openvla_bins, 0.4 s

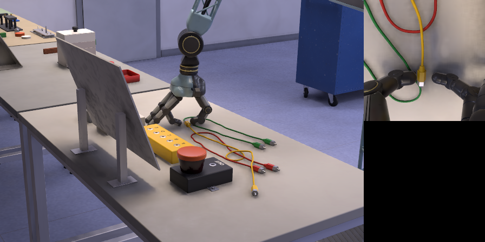R 13 12 1939, -5 95 32, -97 3 -25, 28, tips 0 -27 156, 30 125 157, 0 24 160, -30 122 160. Camera 647, 0 -95 -33

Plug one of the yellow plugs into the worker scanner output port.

128 126 128 128 128 128 36 128 128 128 128 128 128 128 123 128 128 128 128
